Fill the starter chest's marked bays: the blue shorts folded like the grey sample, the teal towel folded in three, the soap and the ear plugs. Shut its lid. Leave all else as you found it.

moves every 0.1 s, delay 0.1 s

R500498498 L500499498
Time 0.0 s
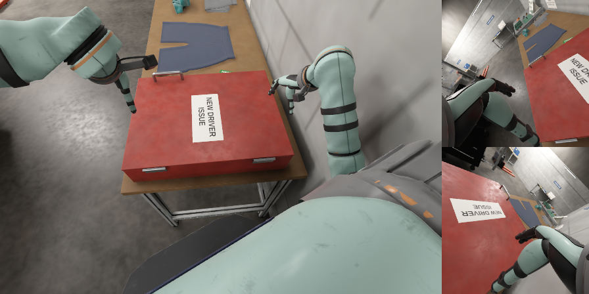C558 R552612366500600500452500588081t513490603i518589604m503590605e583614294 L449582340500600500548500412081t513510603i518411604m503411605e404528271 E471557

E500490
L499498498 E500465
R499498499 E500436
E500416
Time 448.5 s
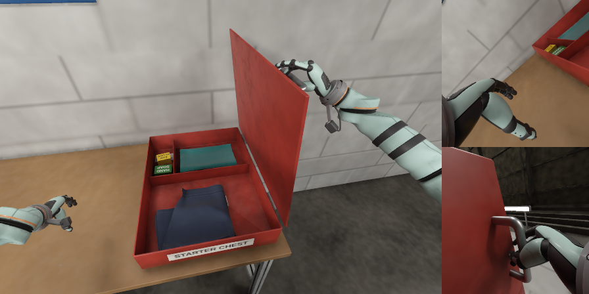C541 R539547372411523541473404494000t513541600i517572605m504530599e617575295 L389640332500599514536513407071t512503605i518419605m503419605e376548254 E489540

R479499492501500492500t498516491i501470492
R481499492501500492500
R485499492501500493500
R489499493501499494500
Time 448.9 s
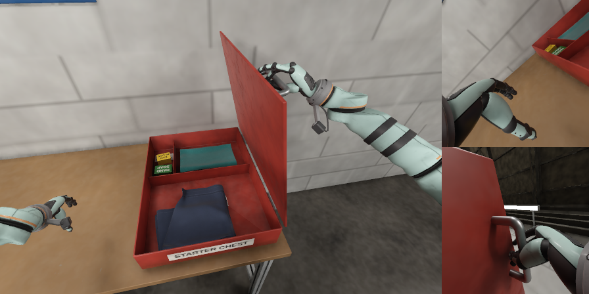C541 R530549370414529541465406493000t513541600i517571605m504530599e616574297 L389640332500599514536513407071t512503605i518419605m503419605e376548254 E489540

R493499494t498515493
R497498494500500496500
R500497495
Rt498517492
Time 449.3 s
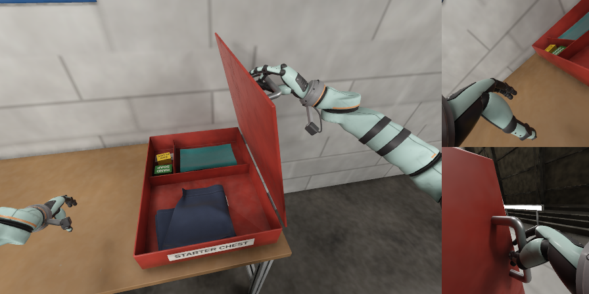C541 R527549369414530541463407492000t513541600i517571605m504530598e616573298 L389640332500599514536513407071t512503605i518419605m503419605e376548254 E489540

hold
R501497495
R497498495501499496500
R491499493501499494500
R485501492501500493500
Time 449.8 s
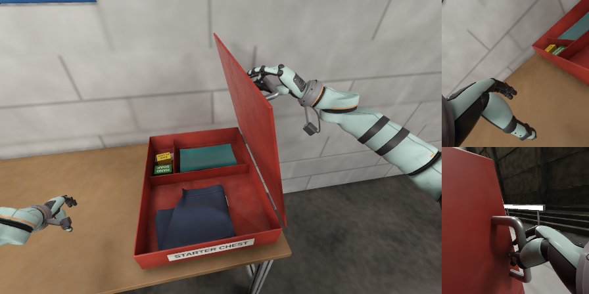C541 R524550369415532541461408492000t513541601i517571605m504530598e615573299 L389640332500599514536513407071t512503605i518419605m503419605e376548254 E489540

R480502491501500492500
R477504490501499491500
R476505490501499491500
R476506490502500491500
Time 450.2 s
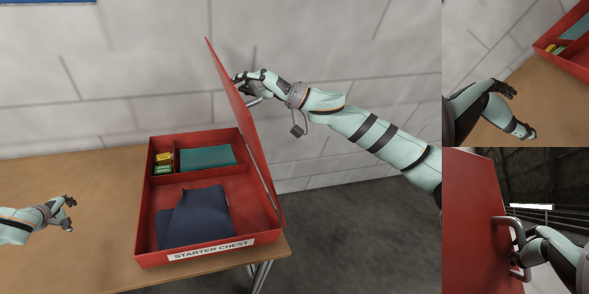C541 R514553367418539542454412491000t513541601i517571605m504530599e612570302 L389640332500599514536513407071t512503605i518419605m503419605e376548254 E489540

R476506490502500491500
R477507490501499491500
R477508490501499491500
R477509490502500490500
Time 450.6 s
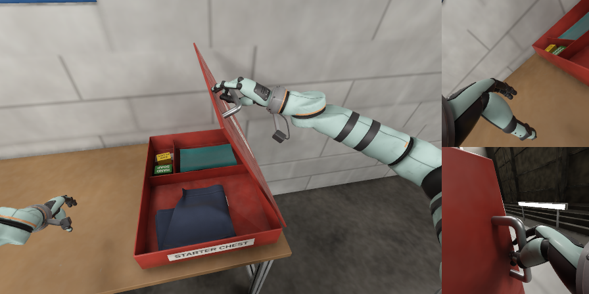C541 R502558364422545543446417489000t513542600i517571605m504530599e608567307 L389640332500599514536513407071t512503605i518419605m503419605e376548254 E489540

R478509490502500490500
R479509490501499491500
R479510490501499491500
R479511490502500491500
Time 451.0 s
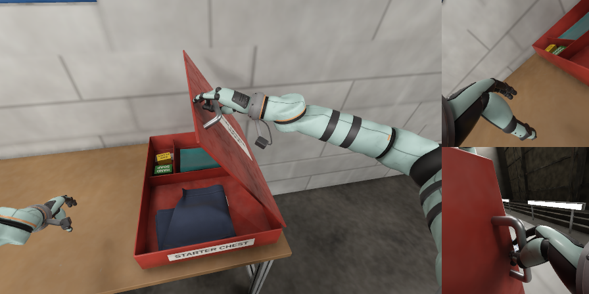C541 R492564362427552543438423487000t513542601i517571605m504530599e603563312 L389640332500599514536513407071t512503605i518419605m503419605e376548254 E489540

R480512490502500491500
R480512490501500491500
R480513491501499491500
R481514491501499491500
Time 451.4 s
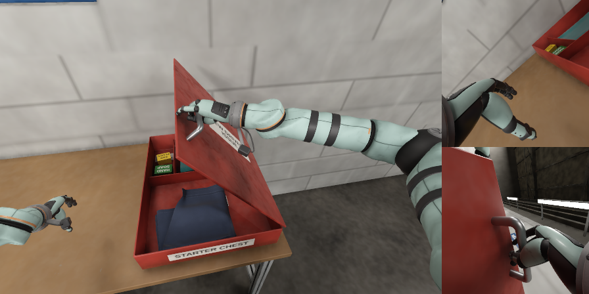C541 R482571360432558545431429486000t513542600i518571605m504530599e596558316 L389640332500599514536513407071t512503605i518419605m503419605e376548253 E489540

R482514491502500491500
R482514491502500491500
R483515491501500491500
R484516491501500491500
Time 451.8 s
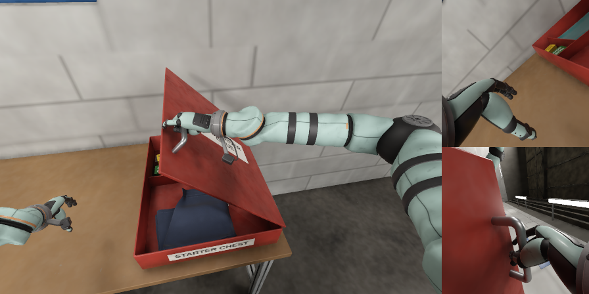C541 R472580358438563546424437484000t513542600i518571605m504530599e587554321 L389640332500599514536513407071t512503605i518419605m503419605e376548253 E489540

R484516491501500491500
R484517491501500491500t505524483i499471494m500498499
R485517491502500492500
R486517491502500492500
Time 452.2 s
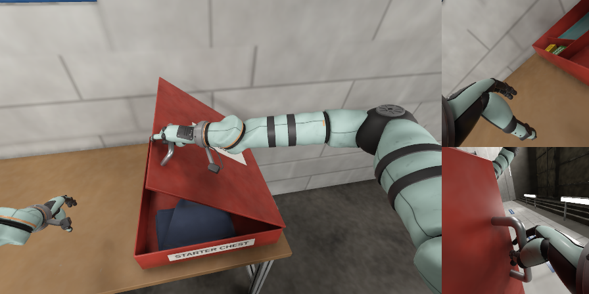C541 R464589356444568547418445483000t515546598i517571605m504530599e577552323 L389640332500599514536513407071t512503605i518419605m503419605e376548253 E489540

R486517492501500491500t502518488i500470493
R485518492501500491500t501515491e470482504
R486519492502501491500
R487519492502501490500
